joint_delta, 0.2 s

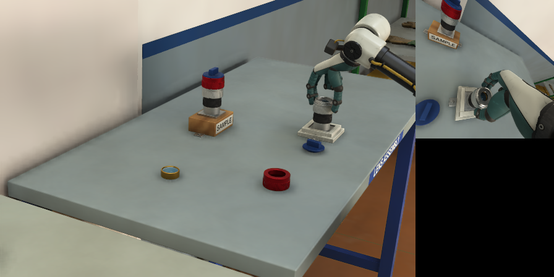R joints 24 24 92 8 -82 25, 539 -420 83, -1 -1 -100, 90 -44 0, 56, tips 15 11 125, 24 82 126, 6 82 125, -10 41 65, -21 40 58. Torso joints 386. Base. Camera 53 1069 575, 44 -82 -36, -87 -49 4

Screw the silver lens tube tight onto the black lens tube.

R492587496749548260499t500499500i500500500m500500500r500499501l500500501 B500500500
